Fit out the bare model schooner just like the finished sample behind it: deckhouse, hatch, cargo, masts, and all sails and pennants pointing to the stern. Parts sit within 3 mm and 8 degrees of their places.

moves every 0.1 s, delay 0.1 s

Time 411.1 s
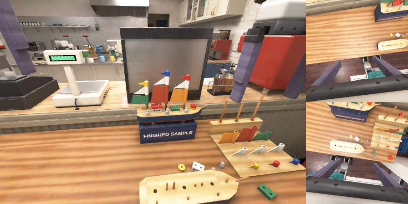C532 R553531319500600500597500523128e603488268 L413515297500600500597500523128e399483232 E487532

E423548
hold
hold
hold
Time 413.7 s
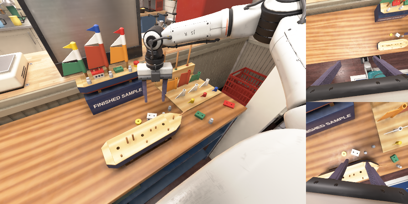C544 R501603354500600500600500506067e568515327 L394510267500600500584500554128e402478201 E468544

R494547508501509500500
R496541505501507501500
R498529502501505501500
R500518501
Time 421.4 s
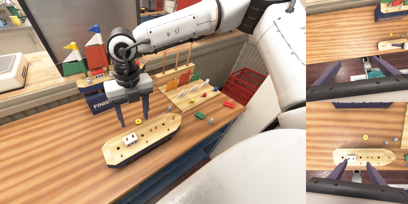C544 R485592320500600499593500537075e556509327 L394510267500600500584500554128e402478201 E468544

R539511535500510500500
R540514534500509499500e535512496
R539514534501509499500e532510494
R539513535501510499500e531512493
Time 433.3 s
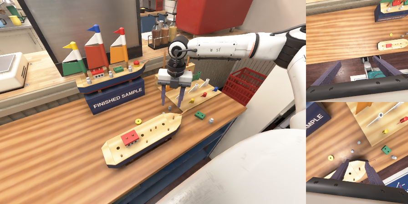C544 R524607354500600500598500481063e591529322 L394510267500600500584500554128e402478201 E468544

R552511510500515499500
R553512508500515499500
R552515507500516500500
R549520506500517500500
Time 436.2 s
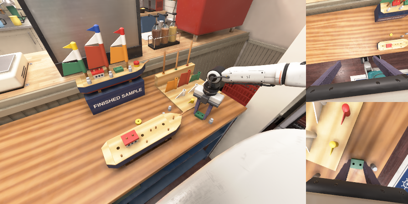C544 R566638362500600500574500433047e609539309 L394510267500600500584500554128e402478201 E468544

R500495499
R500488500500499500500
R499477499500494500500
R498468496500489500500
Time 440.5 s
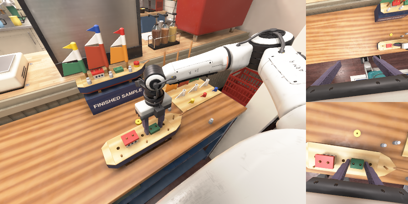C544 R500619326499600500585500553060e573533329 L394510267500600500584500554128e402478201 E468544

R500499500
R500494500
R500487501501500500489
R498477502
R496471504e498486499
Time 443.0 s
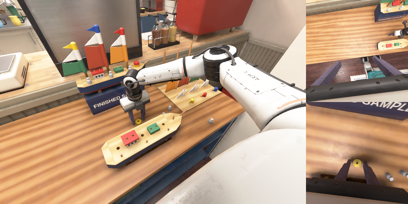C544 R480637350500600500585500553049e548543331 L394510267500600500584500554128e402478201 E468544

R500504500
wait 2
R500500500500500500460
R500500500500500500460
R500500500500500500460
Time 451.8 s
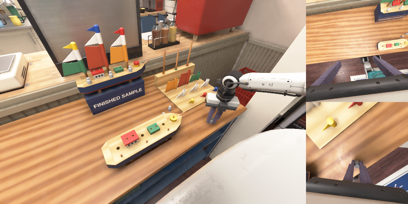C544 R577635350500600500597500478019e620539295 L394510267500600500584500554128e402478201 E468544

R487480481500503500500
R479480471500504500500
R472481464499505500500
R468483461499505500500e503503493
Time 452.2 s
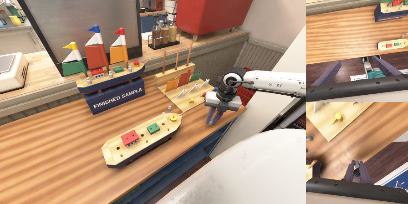C544 R570628341500600501596500473019e622539291 L394510267500600500584500554128e402478201 E468544

R466485461499505500500e500503500
R461485468499505500500
R457485474499505501500
R452484484499505501500
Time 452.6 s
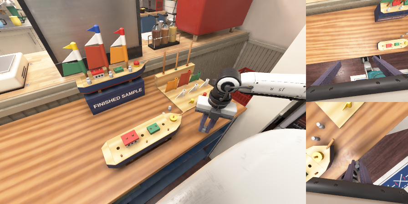C544 R552620324500600501594500465019e620539295 L394510267500600500584500554128e402478201 E468544

R450484493499505500500
R449485500499505500500
R449486505500505501500
R453489507500505501500e460485533
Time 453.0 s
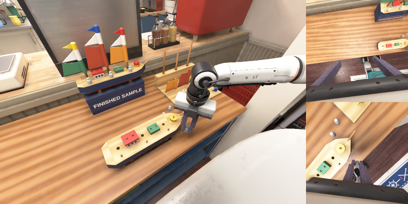C544 R530613324501600500591499458019e603534314 L394510267500600500584500554128e402478201 E468544

R460493506500505501500
R472498505
R484503503500501501500
R494503501
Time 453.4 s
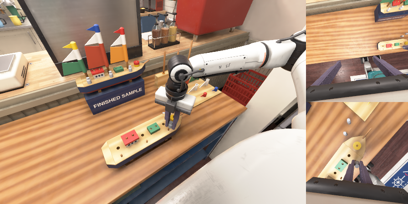C544 R518611326501600500589499453019e592530321 L394510267500600500584500554128e403478201 E468544

hold
hold
hold
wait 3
R501504501
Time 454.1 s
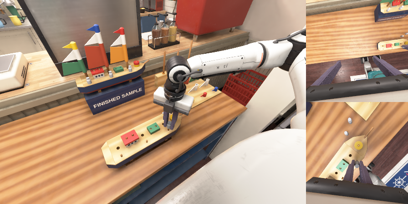C544 R517612326500600500588500453019e591530322 L394510267500600500584500554128e402478201 E468544

R501508501
R500511501
R499511500
R500510500
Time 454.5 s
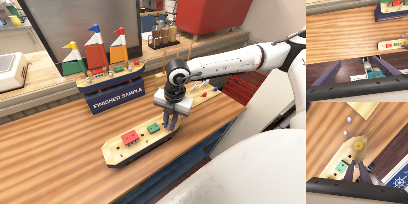C544 R517615326500600500588500453019e590531323 L394510267500600500584500554128e402478201 E468544

R501509500
R500505500
hold
hold
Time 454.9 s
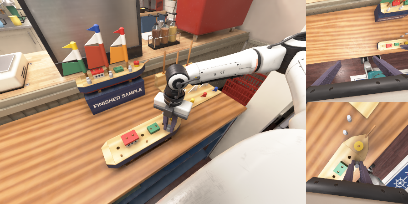C544 R517618326500600500588500453019e590532323 L394510267500600500584500554128e402478201 E468544

R500501500500500500513
hold
hold
hold
hold
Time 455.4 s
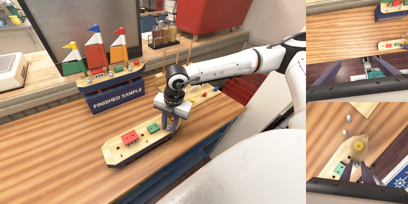C544 R517618326500600500588500453032e590532323 L394510267500600500584500554128e402478201 E468544

hold
R500497500
R500491500
R500481500500500500503
R500470500
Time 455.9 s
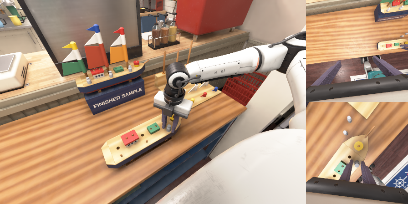C544 R517616326500600500588500453032e590532323 L394510267500600500584500554128e402478201 E468544

R499464507
R498466517
R498477531e494490502
R497491543e489493505
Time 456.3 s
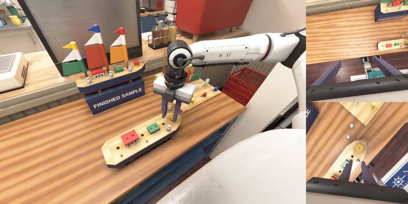C544 R516601333500600500588500453035e590527322 L394510267500600500584500554128e402478201 E468544

R497505549
R496516550
R497526545
R498536536
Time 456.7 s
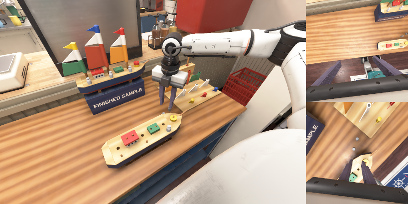C544 R515605352500600499588499453035e585528324 L394510267500600500584500554128e402478201 E468544

R499542525
R499543513
R499536505
R500524501e497507501
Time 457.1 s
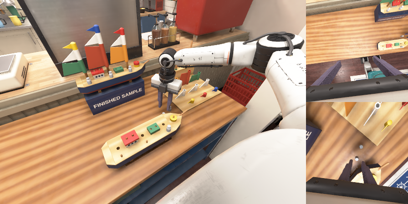C544 R514622361500600499588499453035e579534328 L394510267500600500584500554128e402478201 E468544

R500513500e497501501
hold
hold
hold
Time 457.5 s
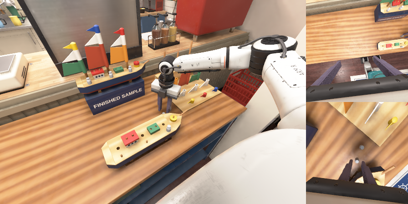C544 R514627361500600500588500453035e577536328 L394510267500600500584500554128e402478201 E468544

R500505500
R500511500500501500500
R500518500
R500522500
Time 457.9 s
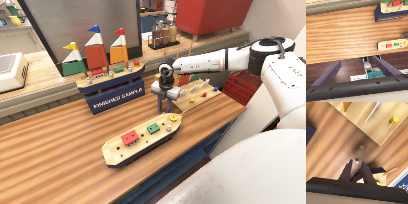C544 R514631361500600500588500453035e576538328 L394510267500600500584500554128e402478201 E468544

R501520500
R501515500
R500508500
hold
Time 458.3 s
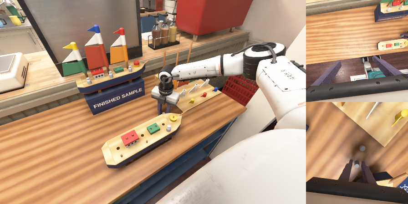C544 R515638361500600500588500452035e575540329 L394510267500600500584500554128e402478201 E468544

hold
R500499500500500500465
hold
R500500500
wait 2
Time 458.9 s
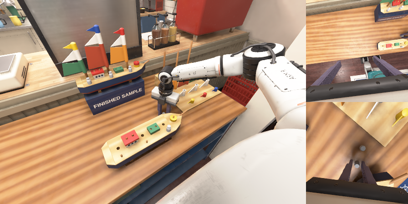C544 R514638361500600500588500453022e575540329 L394510267500600500584500554128e402478201 E468544

hold
R500499500
R500494500
R500487500
R500475500500501500500
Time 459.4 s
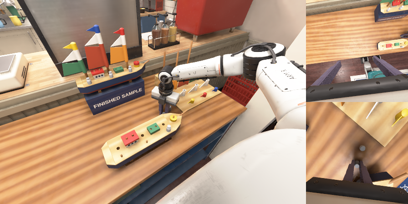C544 R515637361500600500588500453019e575540329 L394510267500600500584500554128e402478201 E468544

R499463499500502500500
R497454497500503500500
R494451491500503500500
R488455481499504500500e502480498
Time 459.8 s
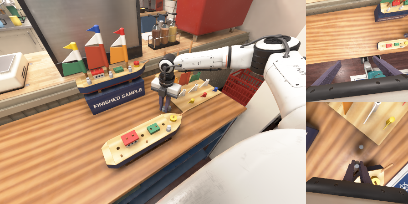C544 R514622360500600501587500450019e579535328 L394510267500600500584500554128e402478201 E468544

R481462472499504500500
R475472464500503499500
R472482459500503499500
R470487457499503500500
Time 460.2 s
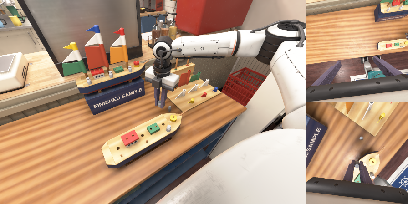C544 R505604347500600501584500445019e576526328 L394510267500600500584500554128e402478201 E468544

R470488457499503500500
R470488457499503500500e474488504
R470488457499503501500e471488503
R470489457499503501500e469489502
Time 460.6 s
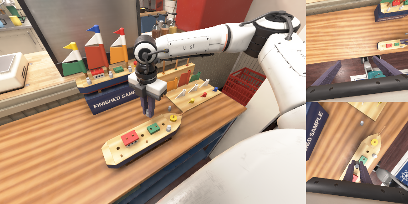C544 R492599328500600501581500441019e564522330 L394510267500600500584500554128e402478201 E468544

R470489456499503500500e465490501
R470490457500504500500e463490499
R471494457500504500500e461491497
R473509461499504501500e462498496
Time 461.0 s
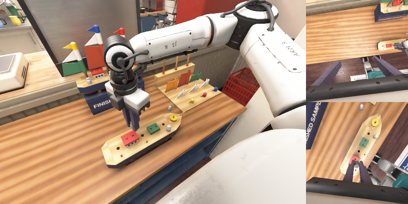C544 R479594309501600501577500437019e547517329 L394510267500600500584500554128e402478201 E468544

R477524468499504501500
R486534480499503501500
R494537491500503501500
R498529497
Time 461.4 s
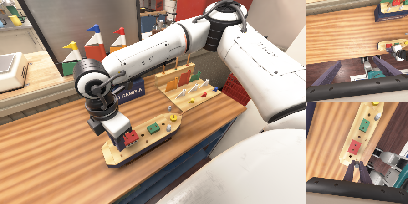C544 R471603297501600500574500433019e537520328 L394510267500600500584500554128e402478201 E468544

R500518500
R500508501
hold
R500500500
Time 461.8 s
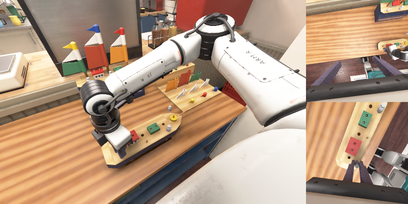C544 R470612297500600500573500432019e535525329 L394510267500600500584500554128e402478201 E468544

hold
R500500500
R500504500
R500508500
R500510500
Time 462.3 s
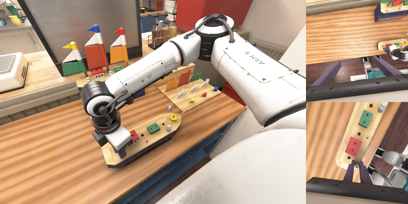C544 R470614297500600500573500432019e535526329 L394510267500600500584500554128e402478201 E468544

R500510500
R500510500
R500509500
R500505500
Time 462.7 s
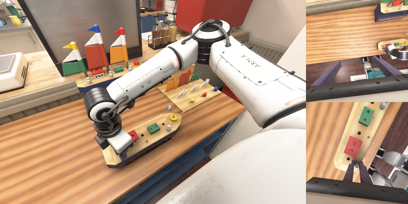C544 R470618297500600500573500432019e534528329 L394510267500600500584500554128e402478201 E468544

hold
hold
R500501500499501500513
hold
R500501500500500500500
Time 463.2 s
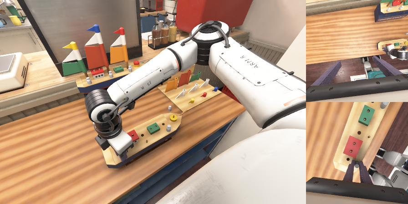C544 R470618297500600500573500431019e534528329 L394510267500600500584500554128e402478201 E468544

hold
hold
hold
R500496500
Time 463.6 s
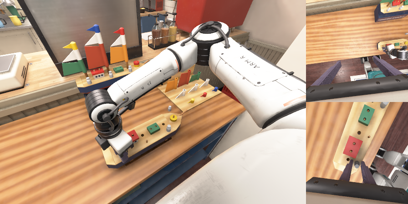C544 R470619297500600500573500431032e534529329 L394510267500600500584500554128e402478201 E468544

R500491500
R500480501500500500503
R500468501
R501463508
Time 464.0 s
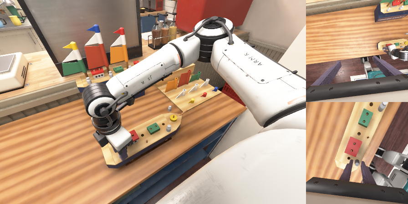C544 R470612297500600500573500431032e535526329 L394510267500600500584500554128e402478201 E468544

R504467520e516482500
R507479533
R510495545
R512507551
